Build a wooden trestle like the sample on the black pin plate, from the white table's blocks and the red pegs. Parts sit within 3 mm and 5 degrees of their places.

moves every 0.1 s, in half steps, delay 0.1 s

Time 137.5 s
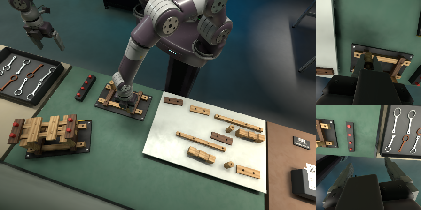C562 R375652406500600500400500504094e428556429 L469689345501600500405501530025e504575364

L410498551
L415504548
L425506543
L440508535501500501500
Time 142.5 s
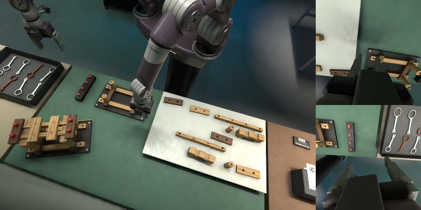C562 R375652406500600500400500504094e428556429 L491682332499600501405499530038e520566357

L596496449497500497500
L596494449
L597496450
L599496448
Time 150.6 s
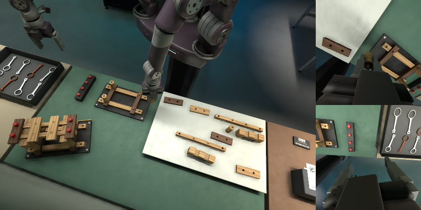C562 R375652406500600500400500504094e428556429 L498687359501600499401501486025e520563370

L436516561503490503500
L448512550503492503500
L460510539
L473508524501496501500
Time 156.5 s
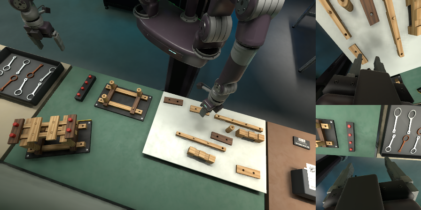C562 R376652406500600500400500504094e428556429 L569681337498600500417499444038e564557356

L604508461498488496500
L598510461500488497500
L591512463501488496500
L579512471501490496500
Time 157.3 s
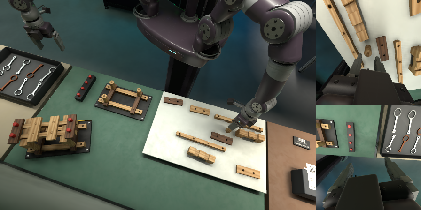C562 R376652406500600500400500504094e428556429 L601686324499600502426500433038e585566349

L506500500
hold
hold
hold
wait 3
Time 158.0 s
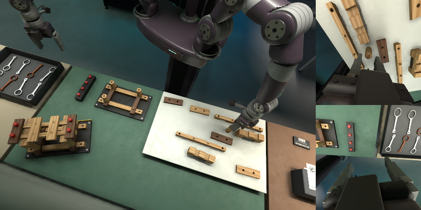C562 R376652406500600500400500504094e428556429 L602686323499600501426500432038e586566349

L500498503
hold
L500500503
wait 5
L501510501
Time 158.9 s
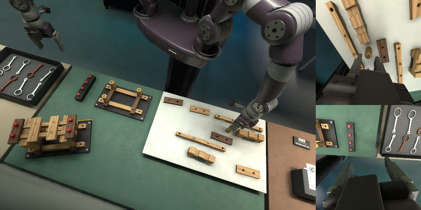C562 R376652406500600500400500504094e428556429 L602686324499600501426500432038e586567349

L501522501
L500530503
L500534503
L501538501
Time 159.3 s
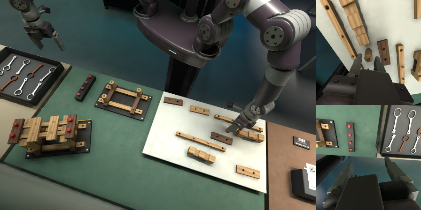C562 R376652406500600500400500504094e428556429 L602691324499600501426500432038e587570347

L500536503
L501524501
L501510501
hold
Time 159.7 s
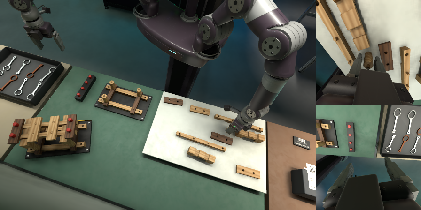C562 R376652406500600500400500504094e428556429 L602698323499600501426500432038e589576345

hold
L500498503500500500480
hold
hold
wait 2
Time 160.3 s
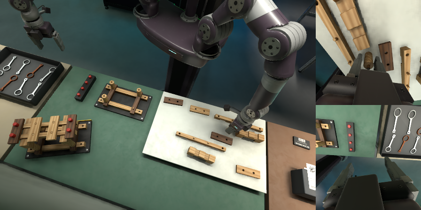C562 R376652406500600500400500504094e428556429 L602698324499600501426500432038e589576344

hold
L499496501
L490486502
L479474506499500499492
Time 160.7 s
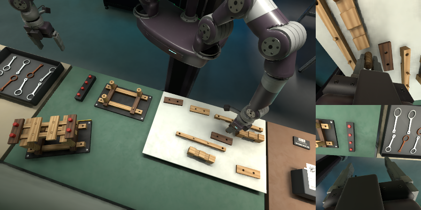C562 R376652406500600500400500504094e428556429 L602698324499600501426500432025e589576344

L460470512
L443472516
L444482515
L455490511
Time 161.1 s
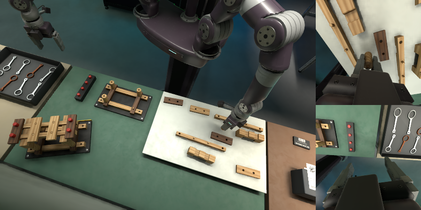C562 R376652406500600500400500504094e428556429 L592692325501600500426501432025e583570346

L474496509
hold
L501500501
hold
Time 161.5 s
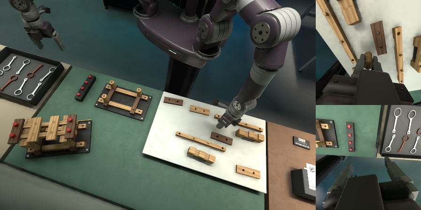C562 R376652406500600500400500504094e428556429 L588691327500600501426500432025e579568346

L499498501
L490498502
L478498507
L455498511
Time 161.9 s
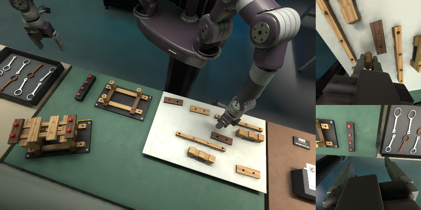C562 R376652406500600500400500504094e428556429 L586691327500600501426501432025e578568346

L434496517499500501500
L415494521e442490508
L404492524e434490511
L401492525e428490512
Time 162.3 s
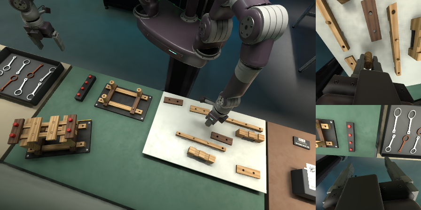C562 R376652406500600500400500504094e428556429 L573691329501600500427500432025e569566347

L399490523
L398490525
L398490525
L400490526
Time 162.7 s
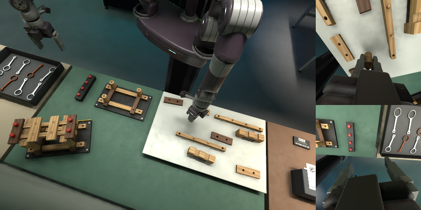C562 R376652406500600500400500504094e428556429 L549689335501600500427500432025e553564349

L400490526e434496527
L399492523e434498532
L398492525e438500531
Re500500500 L400494526e441504528
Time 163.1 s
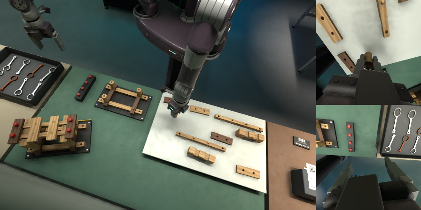C562 R376652406500600500400500504094e428556429 L528687339501600499426501432025e538563354

L400496526
L398498525
L400502526
L401506525
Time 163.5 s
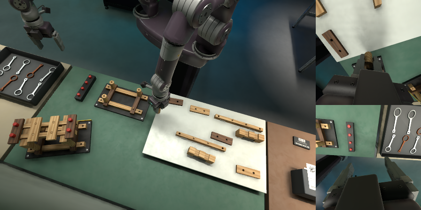C562 R376652406500600500400500504094e428556429 L506687344501600499426501432025e525564360

L404508524
L411508523
L421510521
L436510515
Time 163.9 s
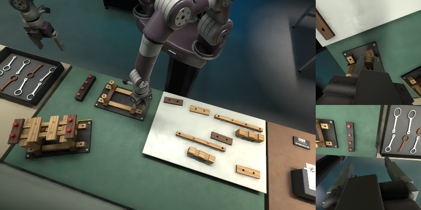C562 R375652406500600500400500504094e428556429 L486689349501600499426500432025e513569365

L453508511503500503500
L469504508
L482502505
L493502502
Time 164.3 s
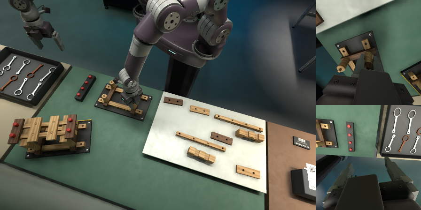C562 R375652406500600500400500504094e428556429 L476691351501600501426501432025e507573366

hold
L503498500
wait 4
L504498498
hold
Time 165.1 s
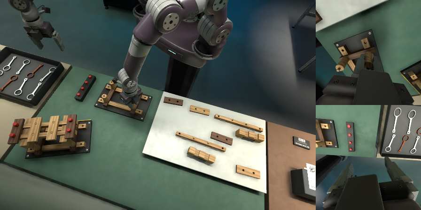C562 R375652406500600500400500504094e428556429 L475691351500600501426501432025e506574366

hold
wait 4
L501504501
L501510501
L501514501
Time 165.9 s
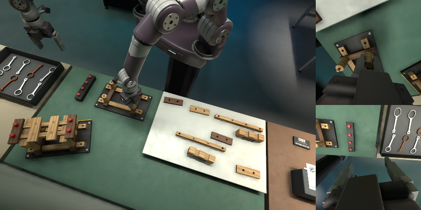C562 R375652406500600500400500504094e428556429 L475691351500600501427501432025e506574366

L503514500
L503514500
L504514501497500500500
L503510500
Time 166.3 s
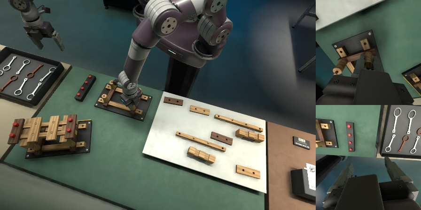C562 R375652406500600500400500504094e428556429 L475695351501600501426501432025e505577366

L501506501
hold
hold
hold
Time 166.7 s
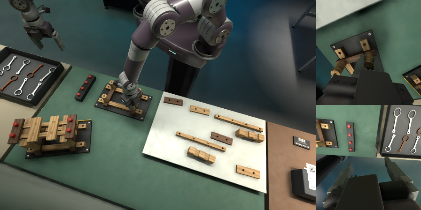C562 R375652406500600500400500504094e428556429 L475697351501600499426500432025e505578366

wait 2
L503500500500500500514
L503500500501500501513
hold
L503498500500500500500
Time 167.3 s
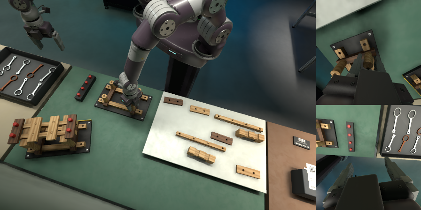C562 R375652406500600500400500504094e428556429 L475697351500600500426500432038e505578366

L504492501
L504480501
L506462500
L511444496
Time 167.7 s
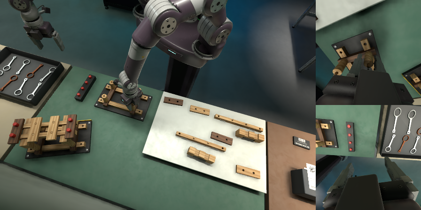C562 R375652406500600500400500504094e428556429 L476694351501600500426500432038e505577366

L531444492500498500500
L560460486500494500500
L585480479500490500500
L600494474500490500500
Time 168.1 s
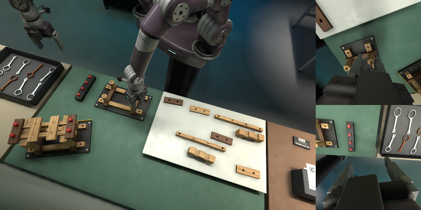C562 R375652406500600500400500504094e428556429 L484684349500600500428499430038e512567366

L606500474501490499504
L609500473501490499500
Re499500499 L609500473499488499500e560490478
L609500473499488499500
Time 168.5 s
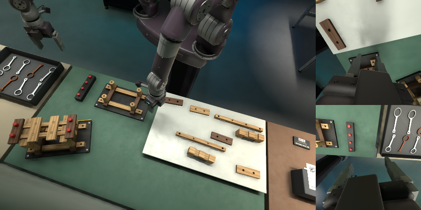C562 R376652406500600500400500504094e428556429 L504684344499600501433500426042e524562361

L609498473500490497500
L610498475500490497500
L609500473497488497500
L609500473497488497500
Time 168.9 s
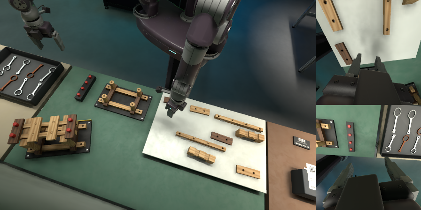C562 R376652406500600500400500504094e428556429 L529684338499600501440500420042e537560356

L610500475500490497500
L612500476500490497500
L612500476500490497500
L612500476500490497500
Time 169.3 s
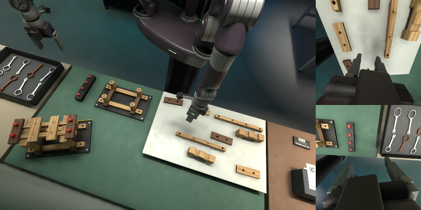C562 R376652406500600500400500504094e428556429 L552684333499600500447499415042e553560352

L610502475500488497500
L610504475498488496500
L612504476500490494500
L609506476501490496500
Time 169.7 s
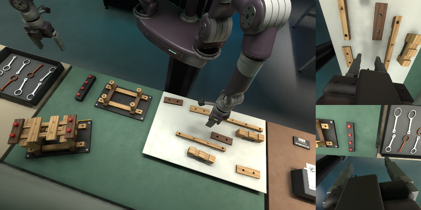C562 R376652406500600500400500504094e428556429 L574685328499600500454499411042e568561349

L609508476500488497500
L609510476500490497500
L609510476500490497500
L609512476500490497500
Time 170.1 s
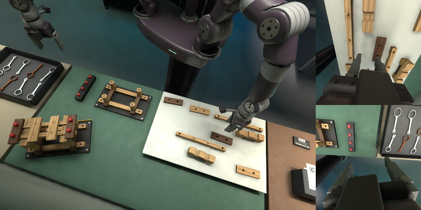C562 R376652406500600500400500504094e428556429 L597687322499600500461500408042e582565347

L603514477500490497500
L595514480500490497500
L582512482500490497500
L566510486501494499500
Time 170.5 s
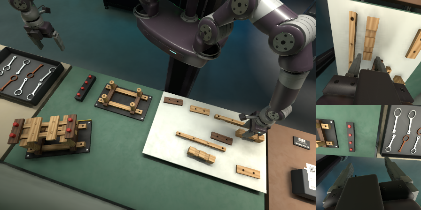C562 R376652406500600500400500504094e428556429 L618690317499600501469500405042e595572346

L548508491500496500500
L531506495
L518502497500498497500
Re499500501 Le497508503
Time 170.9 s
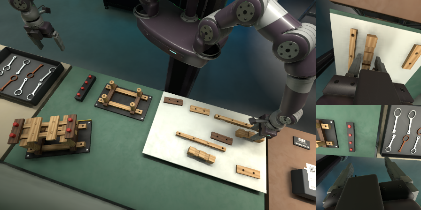C562 R376651406500600500400500504094e428556429 L627691315498600501471500404042e601578345

hold
hold
hold
hold
hold
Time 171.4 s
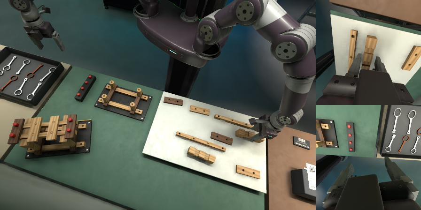C562 R376652406500600500400500504094e428556429 L628691315500600501472501404042e600579345

L499498504
hold
hold
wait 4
L499508504
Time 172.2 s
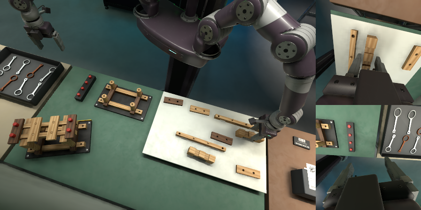C562 R376652406500600500400500504094e428556429 L627691315500600501472501404042e600578345

L499518504499500501500
L500530503
L501538501
L500530503
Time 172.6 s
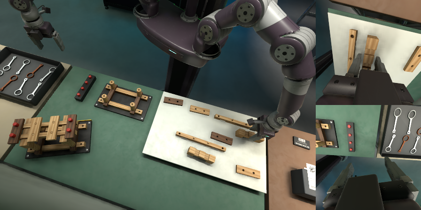C562 R376652406500600500400500504094e428556429 L627695315499600501472501404042e601582345

L500512503
L500502503
hold
hold
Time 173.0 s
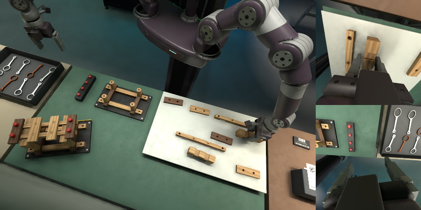C562 R376651405500600500400500504094e428556429 L627700315499600501472501404042e602585344

L500498503500500500480
hold
hold
hold
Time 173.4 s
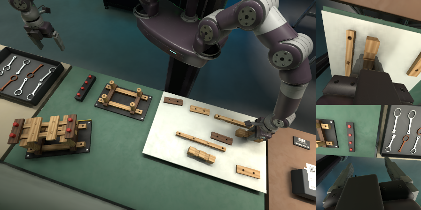C562 R376652406500600500400500504094e428556429 L627700316499600501472501404029e602585344

L499496501
L490484505500502500500
L479472508499506499490
L460466515499510499500
L445468520500514500500
